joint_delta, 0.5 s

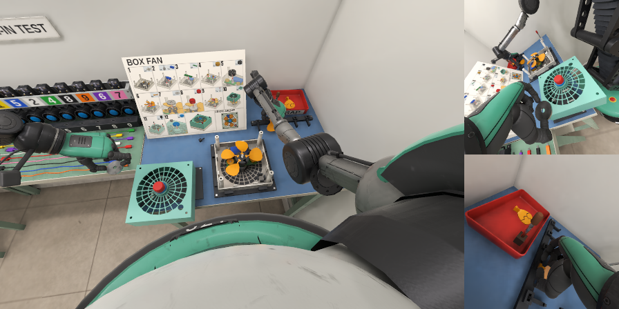R joints 37 2 -5 48 -30 -91 103, 534 -322 820, 2 4 -100, -16 -99 -4, 7, tips 17 31 106, 18 63 108, 6 43 74, -10 41 66, -21 39 59. L joints 86 73 -110 104 122 -51 -77, 380 244 956, 0 -1 -100, -2 100 -1, 23, tips 16 -21 107, 16 -72 108, 6 -45 63, -10 -43 56, -22 -41 51. Torso joints 379. Base. Head -15 59. Camera 74 -18 1421, 48 -13 -86, -26 -97 1

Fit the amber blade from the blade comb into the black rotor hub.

R500500500500500501500493t500505500i500494500m500500500r500500500l500500500 L500500500500500500500485t500494498i501508497m500500500r500500500l500500500
